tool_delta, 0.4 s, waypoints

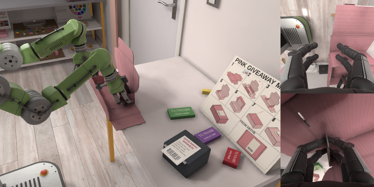R -51 671 891, 39 91 14, -3 -14 99, 0, tips 18 -8 143, 18 5 144, -18 6 146, -18 -6 146. L -255 656 1048, 13 98 -13, 91 -7 42, 50, tips 18 33 147, 18 -33 147, -18 -33 147, -18 33 147. Base. Camera 1434, 1 58 82, 100 -2 0

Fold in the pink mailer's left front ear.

R510496520501501500500t500518492i500473483m500469480r500530481 L468503492500501500513t500508500i500492500m500492500r500511500 B500500500
